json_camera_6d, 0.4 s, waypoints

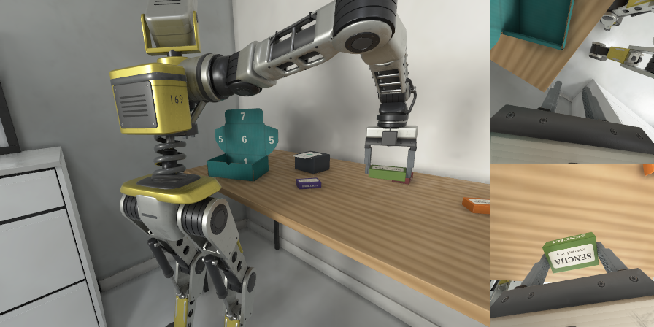R 387 20 630, 6 97 24, 82 9 -56, 83. L -254 -126 1043, 6 97 25, -45 25 -86, 40. Base. Camera 326, -6 -97 -25
{"right": {"position": [0.387, 0.020, 0.630], "rotation": [0.565, -0.236, 0.790, 0.822, 0.088, -0.562], "gripper": 0.083}, "left": {"position": [-0.254, -0.126, 1.043], "rotation": [0.889, 0.059, -0.454, -0.454, 0.246, -0.857], "gripper": 0.040}, "base": [0.000, 0.000, 0.000]}

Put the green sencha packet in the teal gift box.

{"right": {"position": [0.324, -0.012, 0.776], "rotation": [0.206, -0.258, 0.944, 0.976, -0.013, -0.217], "gripper": 0.082}, "left": {"position": [-0.254, -0.126, 1.043], "rotation": [0.889, 0.058, -0.454, -0.454, 0.246, -0.857], "gripper": 0.040}, "base": [0.000, 0.000, 0.000]}
